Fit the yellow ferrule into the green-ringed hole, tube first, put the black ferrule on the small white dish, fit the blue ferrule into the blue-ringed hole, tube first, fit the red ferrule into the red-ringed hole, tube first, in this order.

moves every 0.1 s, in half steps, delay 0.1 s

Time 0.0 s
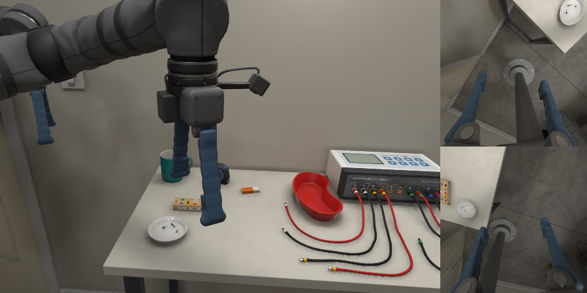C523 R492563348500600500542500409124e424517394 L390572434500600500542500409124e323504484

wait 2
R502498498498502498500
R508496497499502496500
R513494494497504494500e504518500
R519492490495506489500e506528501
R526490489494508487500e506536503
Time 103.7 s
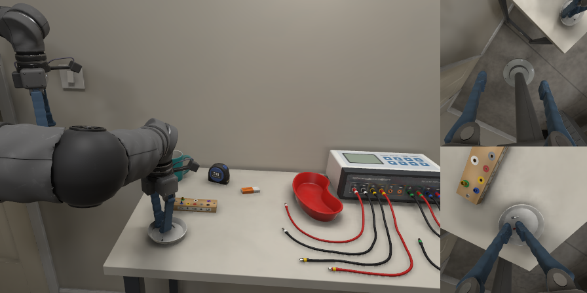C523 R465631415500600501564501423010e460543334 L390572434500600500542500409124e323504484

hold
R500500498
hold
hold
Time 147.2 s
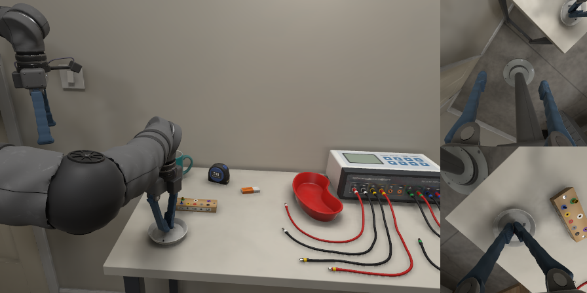C523 R467629413500600500554500584000e459550331 L390572434500600500542500409124e323504484

R502500500500552498500
R502500498500568500500
R502500498502578500500
R502500500502582500500
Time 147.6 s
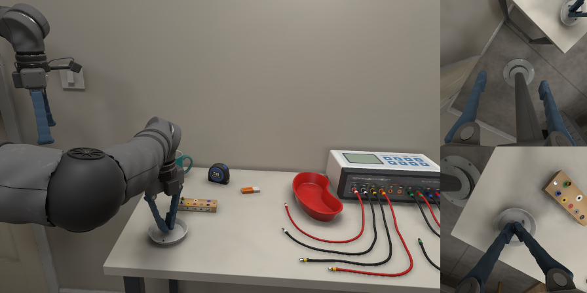C523 R468629412500600500581500559000e459549331 L390572434500600500542500409124e323504484

R502500500500584500500e502482502
R502500500500584500500
R502500500500584500500
R502500498502584500500
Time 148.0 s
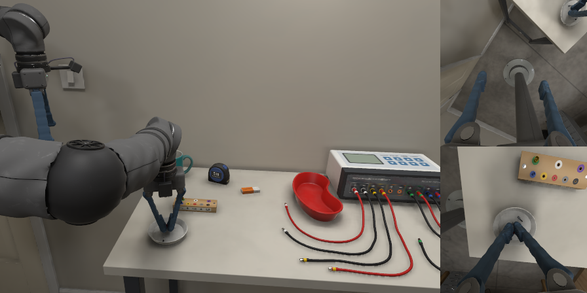C523 R468629412501600500599499511000e460546331 L390572434500600500542500409124e323504484

R502502498502584500500
R504500499502582500500
R502502500500576500500
R502504500500566500500
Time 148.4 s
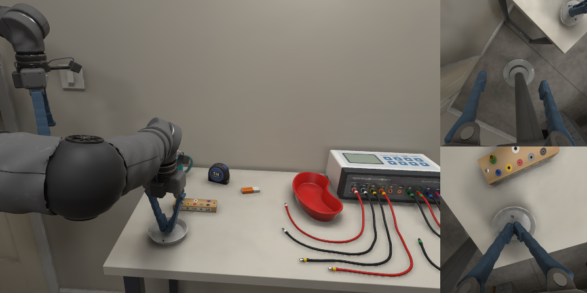C523 R468629412501600501592500462000e460545331 L390572434500600500542500409124e323504484

R500506500500544500500
R500508500500524500500
R500506500
R500506500
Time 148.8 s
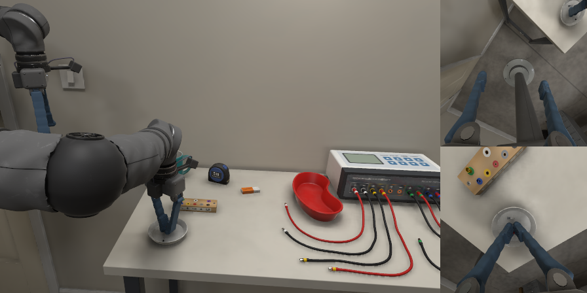C523 R468630412501600501583499444000e460544331 L390572434500600500542500409124e323504484

hold
R500504500
hold
hold
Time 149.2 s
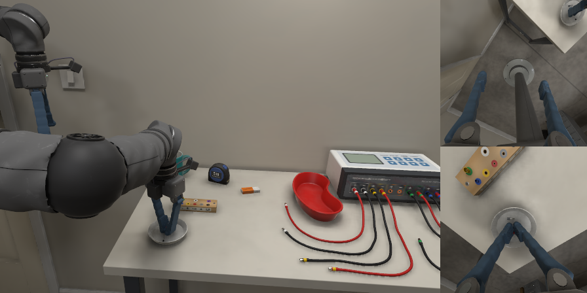C523 R468631412501600501583499444000e460545331 L390572434500600500542500409124e323504484

hold
hold
R500502500
R500502500500500502500
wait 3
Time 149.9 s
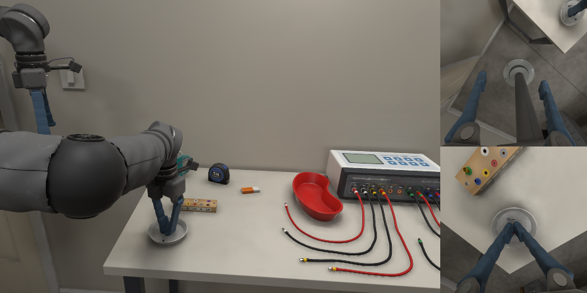C523 R468631412500600501583500444000e460545331 L390572434500600500542500409124e323504484

R500500500500500500509
hold
hold
hold
hold
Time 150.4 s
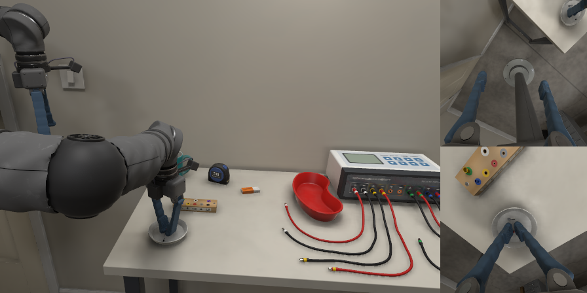C523 R468631412500600501583500444005e460545332 L390572434500600500542500409124e323504484

hold
hold
hold
hold
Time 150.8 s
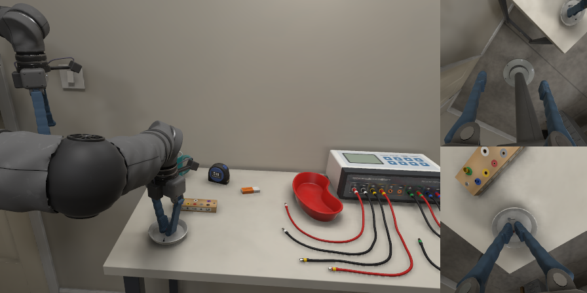C523 R468631412500600501583500444005e460545332 L390572434500600500542500409124e323504484

hold
R500498500
hold
R500498500500500500507
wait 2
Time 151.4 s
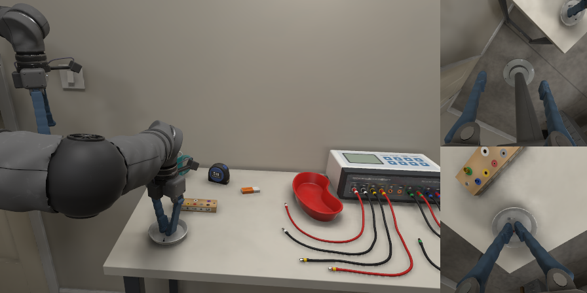C523 R468631412500600501583500444005e460545331 L390572434500600500542500409124e323504484

hold
hold
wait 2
R502500500504500497500
R502498502509500493500
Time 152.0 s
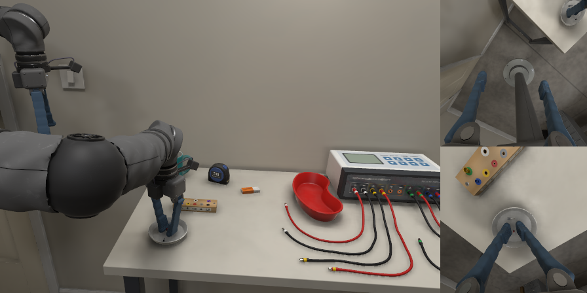C523 R469631412500600501583500444012e460545331 L390572434500600500542500409124e323504484

R502496502513500490500
R500496504518500488500
R502496502520500488500
R502496502520500488500
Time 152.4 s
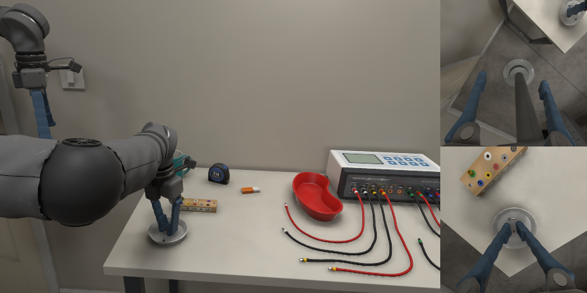C523 R469630413507599509583500444012e460545325 L390572434500600500542500409124e323504484

R502494502518500488500
R502496502513500490500
R500498502509500493500
hold
